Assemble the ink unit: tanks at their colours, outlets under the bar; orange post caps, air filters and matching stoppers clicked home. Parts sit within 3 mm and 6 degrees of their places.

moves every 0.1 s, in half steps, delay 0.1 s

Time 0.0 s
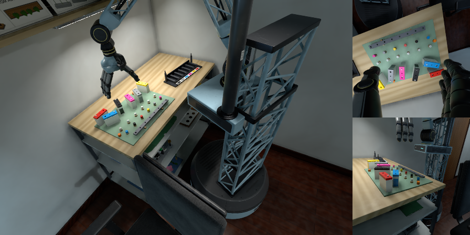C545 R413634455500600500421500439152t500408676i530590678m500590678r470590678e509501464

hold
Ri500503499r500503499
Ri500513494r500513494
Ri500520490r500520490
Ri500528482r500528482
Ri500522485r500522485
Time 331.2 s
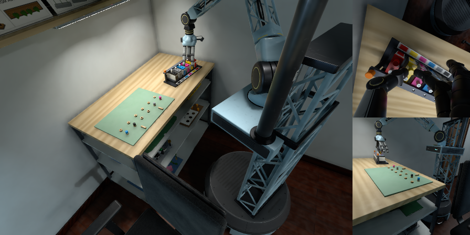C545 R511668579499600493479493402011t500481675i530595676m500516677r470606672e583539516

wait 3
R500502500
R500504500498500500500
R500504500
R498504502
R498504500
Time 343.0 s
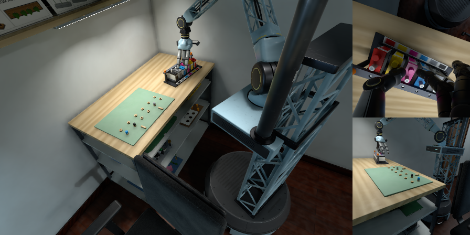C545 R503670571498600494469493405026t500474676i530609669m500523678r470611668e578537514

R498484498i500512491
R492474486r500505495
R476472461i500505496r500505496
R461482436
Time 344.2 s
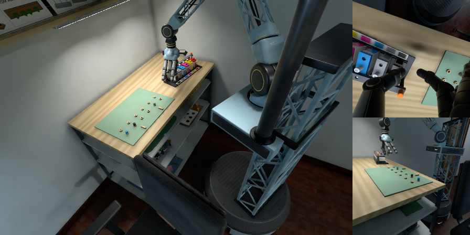C545 R478668531498600494469494405027t500474676i530625657m500524678r470624658e562525500

R440508404
R440508404
R440508404e451500479
R442510404
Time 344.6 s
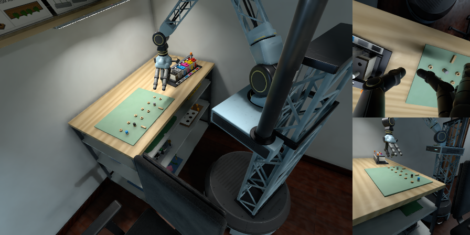C545 R465670511498600494469494405027t500474676i530625657m500524678r470624658e551524494

R442510404
R440510404
R440508404
R440508404
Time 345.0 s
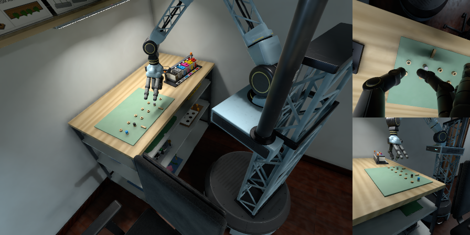C545 R453672491499600494469494405027t500474676i530625657m500524678r470624658e540524489

R440508404
R440510404
R442510404
R442510404
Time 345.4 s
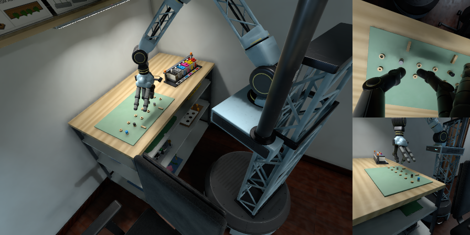C545 R440674470498600494469494405027t500474676i530625657m500524678r470624658e527526481

R442508404
R440508404
R440508404
R440510404
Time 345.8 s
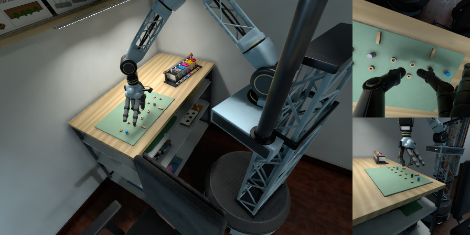C545 R428676450499600494469494405027t500474676i530625657m500524678r470624658e515529472

R442510404
R445510409
R451512420
R460514438
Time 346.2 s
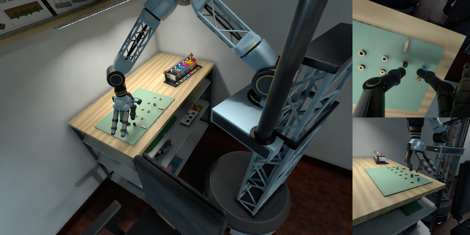C545 R416678431499600494469494405027t500474676i530625657m500524678r470624658e503534462

R473516457
R485514473
R492510486
R497506493
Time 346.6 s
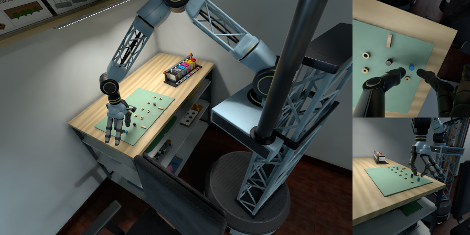C545 R410682422499600494469494405027t500474676i530625657m500524678r470624658e496539456

hold
hold
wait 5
R500510500
R500520500t500501500m500498500r500501499
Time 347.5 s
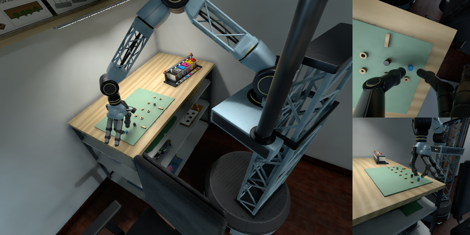C545 R410682422498600494469494405027t500474676i530625657m500524678r470624658e495539455

R502524500t500505500m500494500
R502520500t500508500m500491500
R502512500t500505500m500495500
Rt500505500m500494500
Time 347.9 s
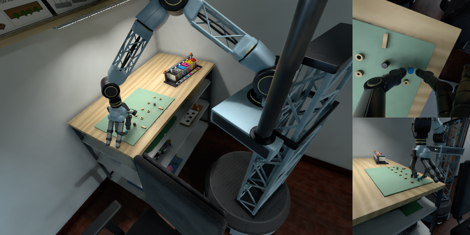C545 R410686422498600494469494405019t500477676i530625657m500520678r470623659e494541455

Rt500505500
Rt500503499i500499501m500494498r500501499
Rt500505498i500495504m500490496r500498502
R500488500t500507497i500493506m500486494r500494505
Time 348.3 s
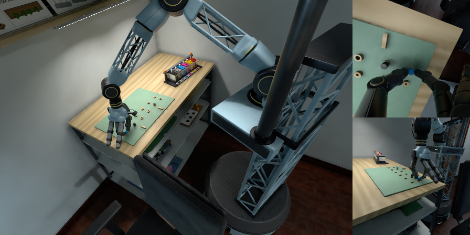C545 R410687422498600494469494405012t500481676i530624657m500516679r470622659e493542455

R501472504i500493506r500491507
R513448521t500509497i500492506m500486495r500491507
R525438541i500492506r500493505e548460529
R541450566i500492506
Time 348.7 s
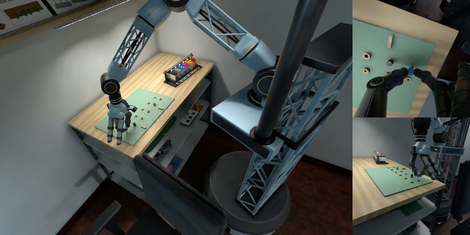C545 R412680425498600494469494405010t500481676i530615665m500515678r470611668e496538456

R553474587i500492505r500499501
R560490598i500492505
R562492598
R560492598i500494503
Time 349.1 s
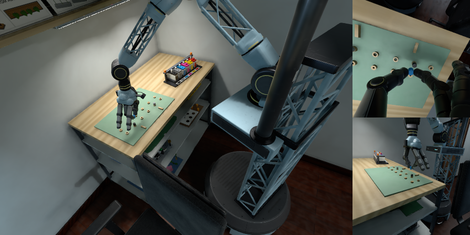C545 R423674442498600494469493405010t500481676i530606671m500515678r470608670e508531466

R560492598
R559492600i500495503r500499500
R561492600i500495502
R562492598r500498501
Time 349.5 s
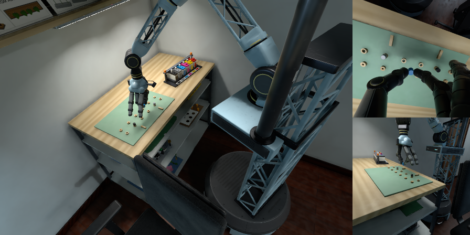C545 R435672463498600494469493405010t500481676i530600674m500515678r470607670e521526475

R560492598r500495503
R560492598i500497501r500494504
R562492598
R562492598
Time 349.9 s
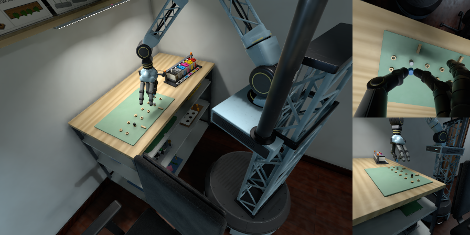C545 R448671484498600494469493405010t500481676i530596676m500515678r470603673e533524484

R560492598r500501499
R560492598
R559492600
R559492600r500498501
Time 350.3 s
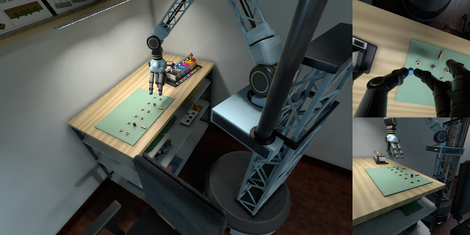C545 R461669505498600493469493405010t500481676i530595676m500515678r470602673e545523491

R560494598
R560494598e553510534
R562492598
R562492598
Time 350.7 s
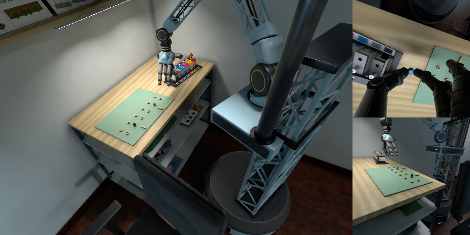C545 R473668525498600493469493405010t500481676i530595676m500515678r470601674e557524498

R560492598
R560494598
R560494598
R552496586
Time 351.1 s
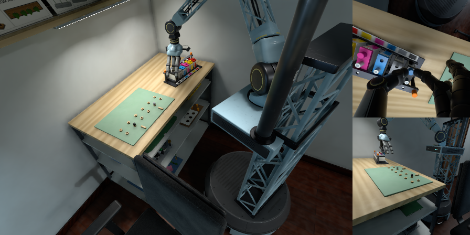C545 R486666546498600493469493405010t500481676i530595676m500515678r470600674e567527504

R544500571
R532508550
R522510536
R511510520
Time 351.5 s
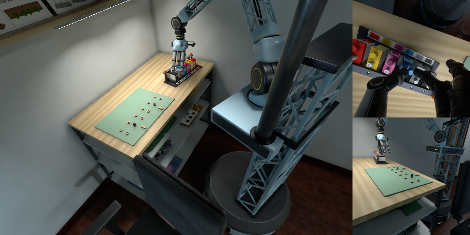C545 R495667560498600493469493405010t500481676i530595676m500515678r470600674e573531509

R504506509
hold
R500500500
hold
hold
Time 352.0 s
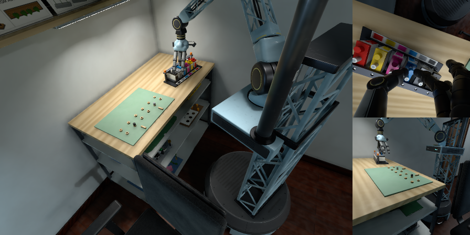C545 R496668562498600494469493405010t500481676i530595676m500515678r470600674e574533510

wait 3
R502502498
R502502498502500500500
R502504498
R498504500
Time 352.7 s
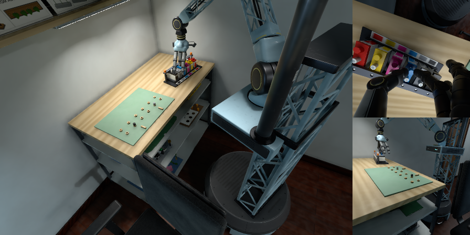C545 R496668562498600494469494405010t500481676i530595676m500515678r470600674e574532510

R498504502
R498504502
R498506500
R498506500
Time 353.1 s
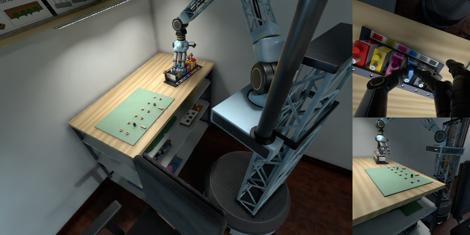C545 R496669562498600494469494405010t500481676i530595676m500515678r470600674e573533510

hold
hold
hold
R500502500t500504498m500493497
Rt500499500m500499500
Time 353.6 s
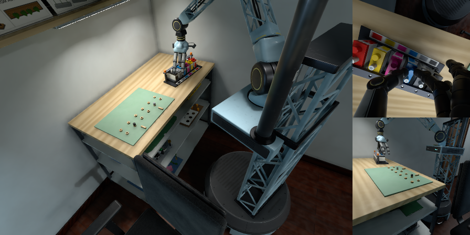C545 R495670562498600494469494405010t500481676i530595676m500515678r470600674e573533511

Rm500501500
hold
Rt500499500m500501500
Rm500501500
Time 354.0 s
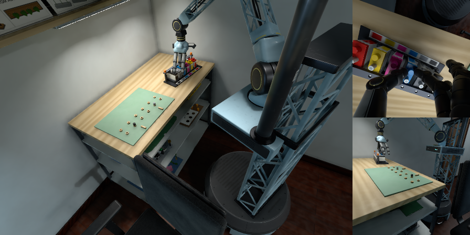C545 R495670562498600494469494405014t500480676i530595676m500517679r470600674e573533511

Rt500495500i500502499m500505500r500502499
Rt500493500i500515492m500508499r500513492
Rt500494500i500520489m500506499r500515491
Rt500497500i500520488r500514491
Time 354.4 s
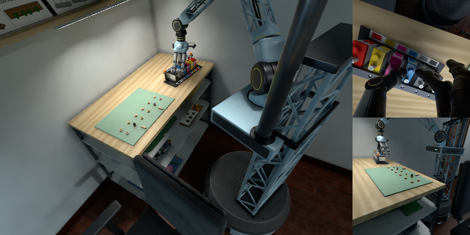C545 R495670562498600494469494405021t500477676i530598675m500521679r470603673e573533511

Ri500517488m500501500r500510492
R500494500i500511491
R500484498i500507494r500507494
R492476486i500504497r500506494
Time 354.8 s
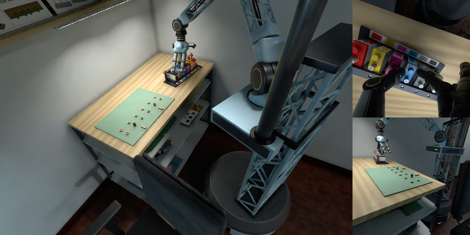C545 R495670562498600494469494405027t500473676i530621660m500524678r470618663e573533510

R476476461r500505496
R460484438i500501499
R449498420
R447508411
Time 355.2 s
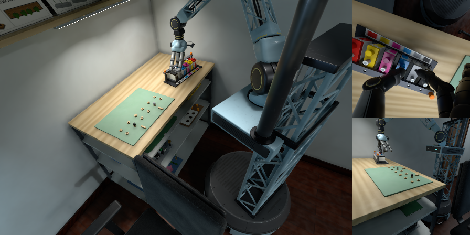C545 R491665555498600495469494405027t500473676i530625657m500524678r470625657e571529506

R444514407
R444512407e462492483
R444512407e460496483
R443514409e457496480
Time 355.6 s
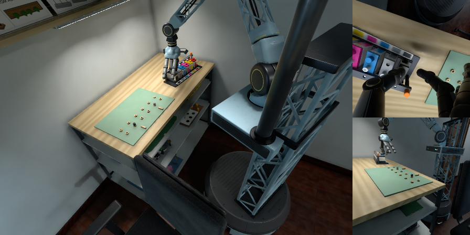C545 R479668535498600495469495405027t500473676i530624657m500524678r470625657e562526501

R444514407e451496477
R444512407e449496477
R446512407498500500500e448498474
R443512409e448500474
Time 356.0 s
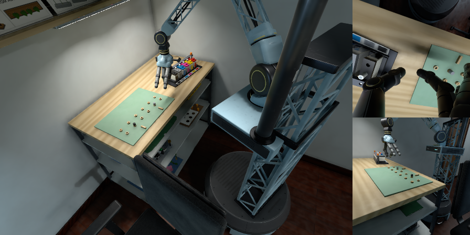C545 R467671516498600495469495405027t500473676i530624657m500524678r470625657e552525496

R443512409e446502474
R444512407e446504472
R444512407e444506470
R448516415e446508472
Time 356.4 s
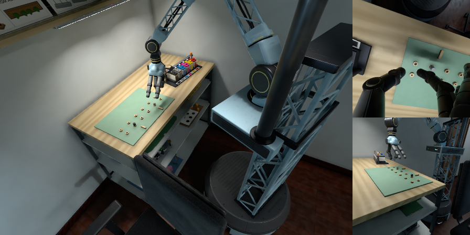C545 R456673497499600494469494405027t500473676i530624657m500524678r470625657e540525491

R457524431e451512481
R472530452e459518491
R485530473e472518497
R492522486e484512499
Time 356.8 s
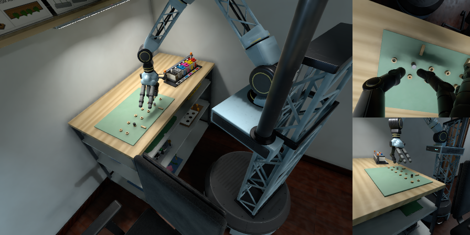C545 R446678482499600494469494405027t500473676i530624657m500524678r470625657e530528486

R497516493e491508503
Re495504503
R502504500
hold
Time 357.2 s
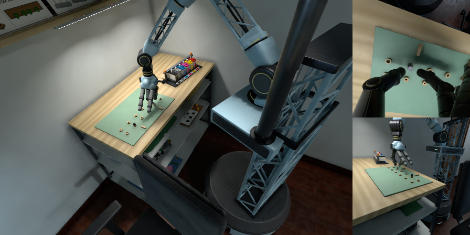C545 R445682480499600494469494405027t500473676i530624657m500524678r470625657e527530486

hold
hold
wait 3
R500510502
R500520502t500502500m500499500
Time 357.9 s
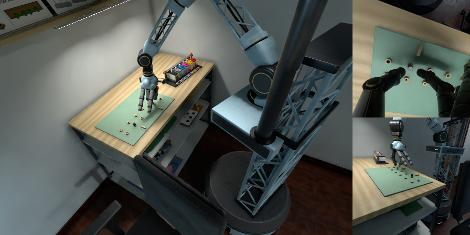C545 R445682480498600494469494405027t500473676i530624657m500524678r470625657e527530486

R500524502t500506500m500495500
R500520500t500509500m500492500
R500514500t500505500m500494500
Rt500505500m500495500
